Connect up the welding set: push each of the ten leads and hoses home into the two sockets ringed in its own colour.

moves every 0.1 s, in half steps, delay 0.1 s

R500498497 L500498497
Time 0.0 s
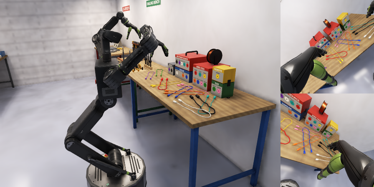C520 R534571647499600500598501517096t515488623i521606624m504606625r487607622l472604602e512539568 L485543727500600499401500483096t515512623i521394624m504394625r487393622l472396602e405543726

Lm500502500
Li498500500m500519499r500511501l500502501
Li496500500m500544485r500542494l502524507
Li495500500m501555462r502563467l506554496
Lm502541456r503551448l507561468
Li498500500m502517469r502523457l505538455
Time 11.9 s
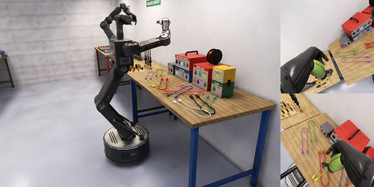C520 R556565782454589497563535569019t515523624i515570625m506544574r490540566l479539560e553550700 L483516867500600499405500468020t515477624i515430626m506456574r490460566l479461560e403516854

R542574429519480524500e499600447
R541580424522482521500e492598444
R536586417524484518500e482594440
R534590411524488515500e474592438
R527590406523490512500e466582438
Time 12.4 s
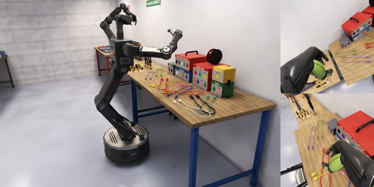C520 R567586763436577503541531586019t515523624i515570625m506544574r490540566l479539560e552576684 L483516867500600499405500468020t515477624i515430626m506456574r490460566l479461560e403517854

R520592403521492508500e459574437
R512588402521496505500e454566438
R506586400518498503500e451556439
R499580400517498500500e450548443
R494574404514498498500e450536446
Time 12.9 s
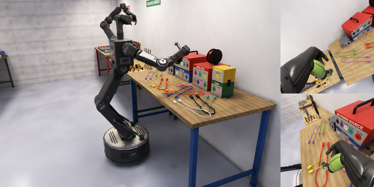C520 R572610738430570514535516592019t515523624i515570625m506544574r490540566l479539560e541596667 L483516867500600499405500468020t515477624i515430626m506456574r490460566l479461560e403517854

R491566408511500496500e451526449
R487558413509500494500e453520453
R483550418506500495500e456514458
R483542425505500494500
R484536434505498494500
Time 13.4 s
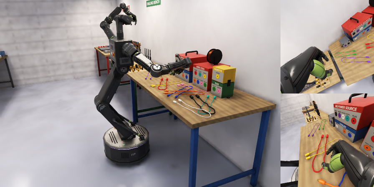C520 R570627714433571521535505594019t515523624i515570625m506544574r490540566l479539560e527603653 L483516867500600499405500468020t515477624i515430626m506456574r490460566l479461560e403517854

R486528445504498495500
R486522455501500496500
R489516464501500496500
R492510474
R495504484500500497500
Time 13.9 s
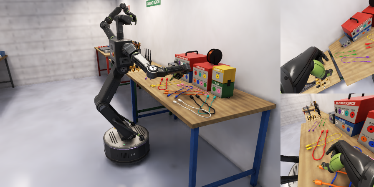C520 R567635699437574523535500594019t515523624i515570625m506544574r490540566l479539560e520603646 L483516867500600499405500468020t515477624i515430626m506456574r490460566l479461560e403517854

R498500493
hold
hold
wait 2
R498498503
hold
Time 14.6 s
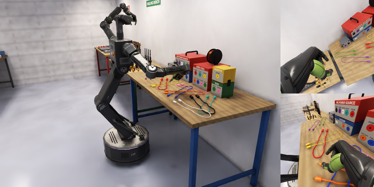C520 R566636697437575523535500594019t515523624i515570625m506544574r490540566l479539560e519602644 L483516867500600499405500468020t515477624i515430626m506456574r490460566l479461560e403517854

hold
hold
R497510500
R494526501
R490550503
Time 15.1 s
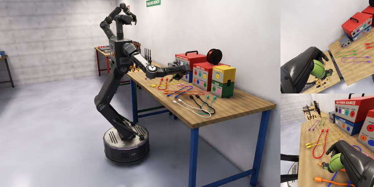C520 R566637698437575523535500594019t515523624i515570625m506544574r490540566l479539560e519603645 L483516867500600499405500468020t515477624i515430626m506456574r490460566l479461560e403517854

R489568504
R489570504500498500500
R490560503
R492542501500500500500
R494524501
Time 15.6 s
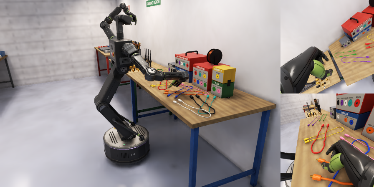C520 R564653698437574523534500594019t515523624i515570625m506544574r490540566l479539560e517609648 L483516867500600499405500468020t515477624i515430626m506456574r490460566l479461560e403517854

hold
hold
R500498500
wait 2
R496500502
R492502504
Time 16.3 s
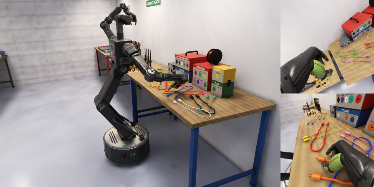C520 R563656699437574523534500594019t515523624i515570625m506544574r490540566l479539560e517610649 L483516867500600499405500468020t515477624i515430626m506456574r490460566l479461560e403517854

R489504504
R489502504
R491502506
R491504506
R491504506
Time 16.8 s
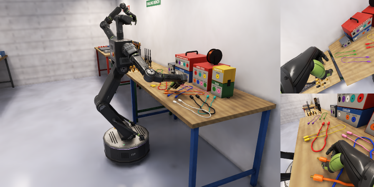C520 R561657700437574523534500594019t515523624i515570625m506544574r490540566l479539560e515610648 L483516867500600499405500468020t515477624i515430626m506456574r490460566l479461560e403517854

R491506506
R492506504
R493508502
R496510502
R497510500
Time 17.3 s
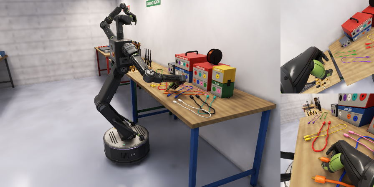C520 R559659701437574523534500594019t515523624i515570625m506544574r490540566l479539560e514611647 L483516867500600499405500468020t515477624i515430626m506456574r490460566l479461560e403517854

R497510500
R497510500
R500510500
R500510500
R498498499
